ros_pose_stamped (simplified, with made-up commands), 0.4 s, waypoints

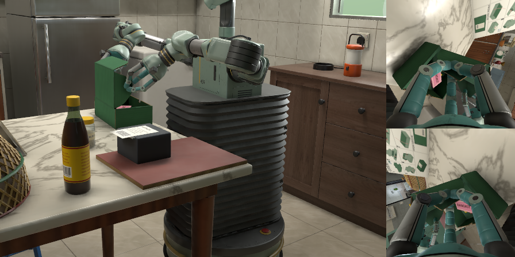R 498 -125 150, 68 38 -63, -72 16 -68, 0, tips 0 -6 145, 5 3 145, -10 4 147. L 495 119 151, 69 -37 -62, 71 18 68, 0, tips 0 7 146, 5 -2 145, -10 -4 148. Base. Camera 1073 1586 453, -48 -84 -27, -87 49 2
right_pose: {position: {x: 0.4976, y: -0.1255, z: 0.1502}, orientation: {x: -0.639, y: 0.636, z: -0.117, w: 0.416}}
right_gripper: {position: 0.0000}
right_thumb: {thumb_x: 0.0000, thumb_y: -0.0065, thumb_z: 0.1454}
right_index: {index_x: 0.0046, index_y: 0.0029, index_z: 0.1446}
right_middle: {middle_x: -0.0103, middle_y: 0.0040, middle_z: 0.1469}
left_pose: {position: {x: 0.4949, y: 0.1191, z: 0.1507}, orientation: {x: 0.630, y: 0.644, z: 0.121, w: 0.416}}
left_gripper: {position: 0.0000}
left_thumb: {thumb_x: 0.0000, thumb_y: 0.0072, thumb_z: 0.1455}
left_index: {index_x: 0.0046, index_y: -0.0023, index_z: 0.1450}
left_middle: {middle_x: -0.0100, middle_y: -0.0035, middle_z: 0.1476}
base: {forward: 0.0000, left: 0.0000, turn_left: 0.000}

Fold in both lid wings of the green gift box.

right_pose: {position: {x: 0.5027, y: -0.1352, z: 0.1512}, orientation: {x: -0.677, y: 0.599, z: -0.091, w: 0.417}}
right_gripper: {position: 0.0281}
right_thumb: {thumb_x: 0.0000, thumb_y: -0.0226, thumb_z: 0.1468}
right_index: {index_x: 0.0203, index_y: 0.0119, index_z: 0.1471}
right_middle: {middle_x: -0.0203, middle_y: 0.0121, middle_z: 0.1471}
left_pose: {position: {x: 0.5002, y: 0.1292, z: 0.1509}, orientation: {x: 0.669, y: 0.608, z: 0.094, w: 0.417}}
left_gripper: {position: 0.0277}
left_thumb: {thumb_x: 0.0000, thumb_y: 0.0229, thumb_z: 0.1467}
left_index: {index_x: 0.0202, index_y: -0.0116, index_z: 0.1462}
left_middle: {middle_x: -0.0202, middle_y: -0.0121, middle_z: 0.1466}
base: {forward: -0.0001, left: 0.0000, turn_left: 0.000}
